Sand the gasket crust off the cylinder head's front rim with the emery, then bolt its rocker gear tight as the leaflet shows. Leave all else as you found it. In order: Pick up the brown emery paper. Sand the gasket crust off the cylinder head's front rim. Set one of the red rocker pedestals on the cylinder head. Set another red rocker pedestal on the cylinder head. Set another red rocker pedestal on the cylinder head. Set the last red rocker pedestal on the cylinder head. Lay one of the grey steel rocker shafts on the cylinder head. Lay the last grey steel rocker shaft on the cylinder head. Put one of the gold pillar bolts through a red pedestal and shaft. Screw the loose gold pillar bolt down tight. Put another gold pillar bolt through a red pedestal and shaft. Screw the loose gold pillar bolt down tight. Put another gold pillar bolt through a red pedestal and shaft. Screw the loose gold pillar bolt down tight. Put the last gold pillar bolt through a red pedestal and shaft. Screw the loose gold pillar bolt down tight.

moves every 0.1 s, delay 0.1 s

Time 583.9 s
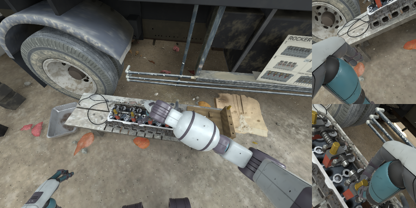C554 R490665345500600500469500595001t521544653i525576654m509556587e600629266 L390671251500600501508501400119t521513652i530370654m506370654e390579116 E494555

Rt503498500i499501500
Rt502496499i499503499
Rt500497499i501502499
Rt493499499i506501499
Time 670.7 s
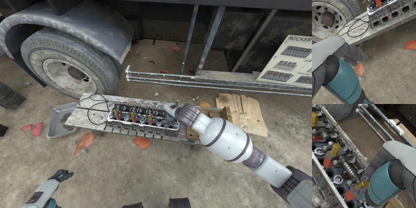C554 R519665339500600500469500595006t525540653i524576655m509556587e621624248 L390671251500600501508501400119t521513652i530370654m506370654e390579116 E494555

Rt487503500i512496500
Rt486507500i512493500
Rt492508500i507492500
Rt500509500i500492499
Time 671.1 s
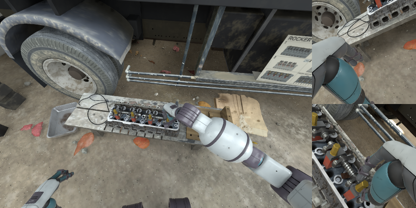C554 R519665339500600500469500595001t511543653i537572655m509556587e621624248 L390671251500600501508501400119t521513652i530370654m506370654e390579116 E494555

Rt507510499i495490498
Rt508510498i494490497
Rt509506499i496494498
Rt509506499i496494498
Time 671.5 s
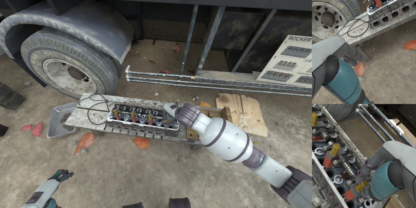C554 R518665339500600500469500595000t511547653i535567655m509556587e621624248 L390671251500600501508501400119t521513652i530370654m506370654e390579116 E494555

Rt510506499
Rt510506498i495494497
Rt511507497i495493496
Rt511507497i494493496
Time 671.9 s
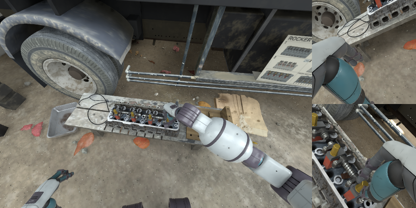C554 R518665339499600500469500595000t514545653i532570656m509556587e621624248 L390671251500600501508501400119t521513652i530370654m506370654e390579116 E494555

Rt511509497i495491497
Rt510509497
Rt509510497
Rt504499500i499500499
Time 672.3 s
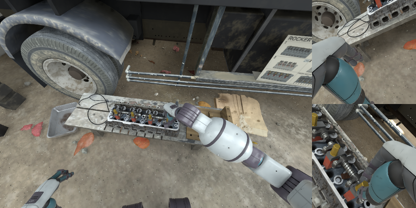C554 R518665339499600500469500595002t522543653i525574656m509556587e621624248 L390671251500600501508501400119t521513652i530370654m506370654e390579116 E494555

Rt502496500i499503499
Rt500496500i500503499
Rt494498499i505501499
Rt489502500i511497500
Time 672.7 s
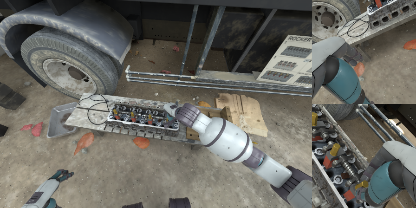C554 R519665339500600500469500595007t524539653i524577655m509556587e621624248 L390671251500600501508501400119t521513652i530370654m506370654e390579116 E494555

Rt486506500i513494500
Rt490507500i510492500
Rt497508499i503492499
Rt505509499i497491498
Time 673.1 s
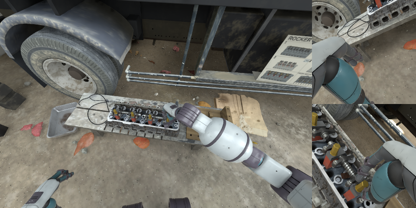C554 R519665339500600500469500595000t510545653i538571655m509556587e621624248 L390671251500600501508501400119t521513652i530370654m506370654e390579116 E494555

Rt508510499i494490498
Rt509507500i495493499
Rt509506499i496494498
Ri496494497
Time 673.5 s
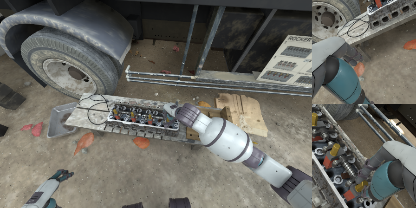C554 R518664339500600500469500595000t512546653i535567656m509556587e621624248 L390671251500600501508501400119t521513652i530370654m506370654e390579116 E494555

Rt510507498i496494497
R500501500t511507498i495494497
Rt511507497i494493496
Rt511508497
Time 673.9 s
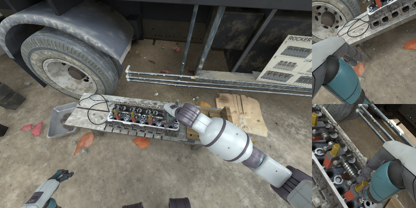C554 R518665339500600500469500595000t515544653i531571656m509556587e621624248 L390671251500600501508501400119t521513652i530370654m506370654e390579116 E494555

Rt511509497i496490497
hold
Rt505500500i498499500
Rt502497499i499502499
